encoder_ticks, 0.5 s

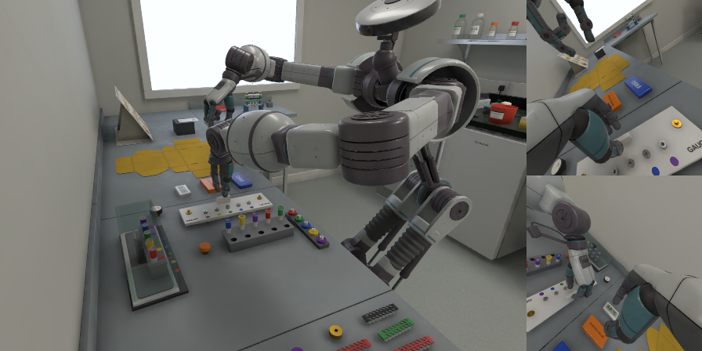R joints 121 53 -82 119 76 -67 35, 680 -102 246, 0 0 -100, 82 57 0, 22, tips 21 29 153, 23 87 155, 9 54 93. L joints 118 46 -100 107 99 -43 -19, 684 49 73, 1 -2 -100, -27 96 -2, 22, tips 22 -37 154, 33 -79 155, 9 -79 154. Torso joints 427. Base. Camera 704 1021 544, -15 -90 -40, -99 16 1
3428,2649,1114,3401,2916,1287,2441,22,21,29,153,23,87,155,9,54,93,3388,2576,909,3265,3172,1556,1828,22,22,-37,154,33,-79,155,9,-79,154,427,0,0,2048

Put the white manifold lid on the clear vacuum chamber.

3428,2649,1114,3401,2916,1287,2441,22,21,29,154,22,87,155,9,54,93,3357,2574,906,3258,3154,1578,1821,22,22,-37,154,33,-79,155,9,-80,155,427,0,0,2048
